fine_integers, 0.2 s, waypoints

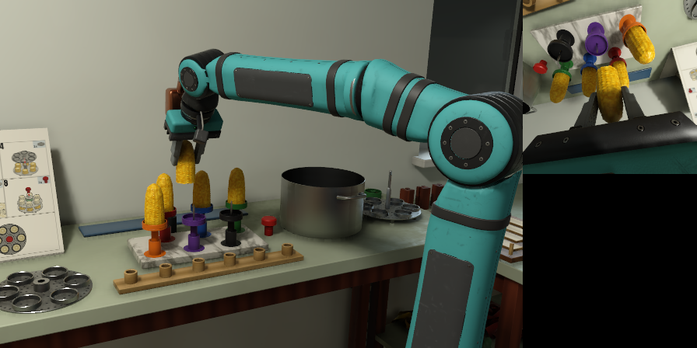R 641 145 227, 50 -3 -86, 6 100 0, 41. Camera -492 639 505, 83 -50 -24, -51 -86 3
64073,14536,22702,769,26125,-202,4054

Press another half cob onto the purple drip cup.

62191,13366,19200,773,26171,-231,3031
